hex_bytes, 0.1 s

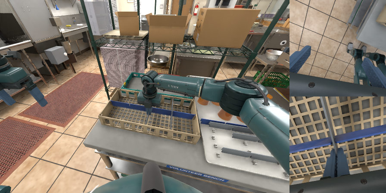R 23 455 405, 0 100 0, 97 0 -23, 2. L -414 264 283, 0 100 0, 100 0 -5, 110. Base. Head 3 40. Camera 521, 0 65 76, 100 0 0

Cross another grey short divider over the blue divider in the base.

800800800800800800FFF800800800800800800000800800800800800
